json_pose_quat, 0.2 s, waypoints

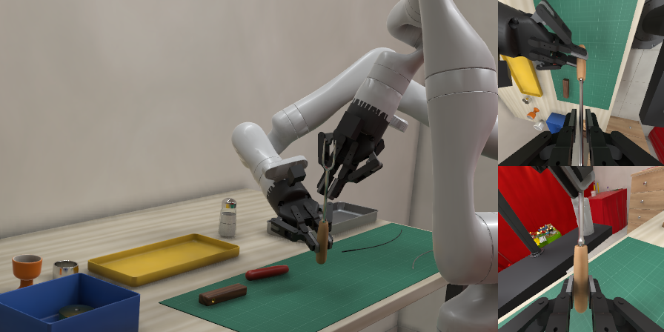R 419 21 97, -76 51 -40, 62 74 -25, 18. L 381 75 216, 29 32 -90, -95 15 -26, 13. Camera -153 1389 501, 46 -87 -18, -87 -48 7
{"right": {"position": [0.419, 0.021, 0.097], "rotation": [0.542, -0.348, -0.760, -0.087], "gripper": 0.018}, "left": {"position": [0.381, 0.075, 0.216], "rotation": [0.221, -0.650, 0.727, 0.020], "gripper": 0.013}}

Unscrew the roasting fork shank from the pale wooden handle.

{"right": {"position": [0.419, 0.022, 0.098], "gripper": 0.000}, "left": {"position": [0.375, 0.076, 0.216], "rotation": [0.290, -0.537, 0.791, -0.039], "gripper": 0.000}}
